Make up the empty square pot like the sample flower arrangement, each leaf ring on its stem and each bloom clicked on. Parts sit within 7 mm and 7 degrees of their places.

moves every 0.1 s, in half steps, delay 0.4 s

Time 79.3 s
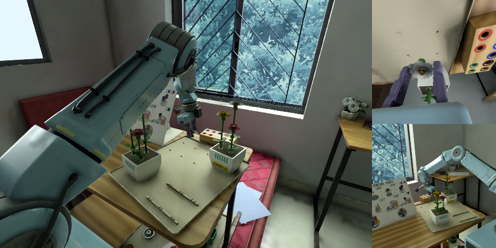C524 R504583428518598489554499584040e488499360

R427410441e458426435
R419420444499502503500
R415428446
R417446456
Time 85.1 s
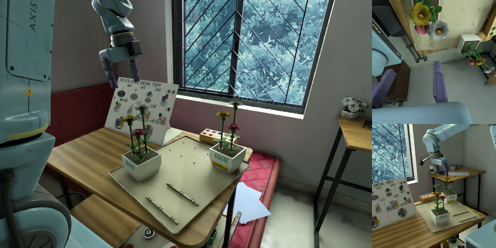C524 R459527390521598493552495585072e455455316

hold
hold
hold
hold
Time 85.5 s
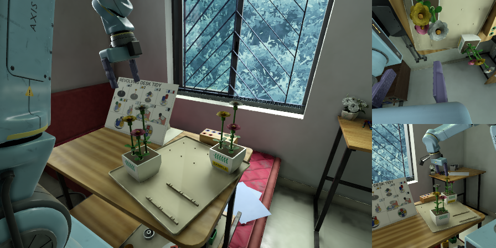C524 R459527390521598493552495585072e455455316

hold
hold
hold
hold
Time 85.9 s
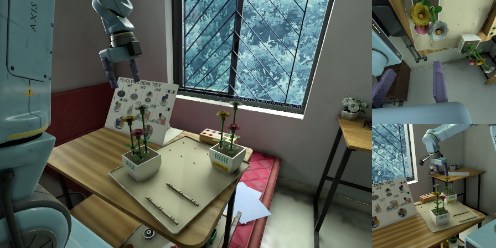C524 R459527390521598493552495585072e455455316

done
